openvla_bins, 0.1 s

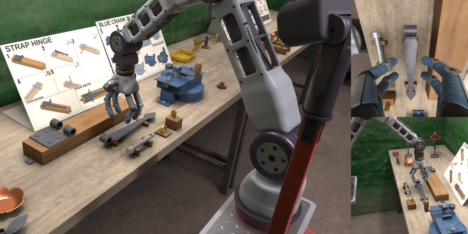R -176 -9 1231, -11 87 47, -84 -33 43, 51, tips 18 -33 147, 18 33 146, -18 33 146, -18 -33 146. Base. Camera 695, 11 -87 -48

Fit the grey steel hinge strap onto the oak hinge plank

128 129 129 128 128 128 102 128 128 128 128 128 128 128 128 128 128 128 128 128 128 128
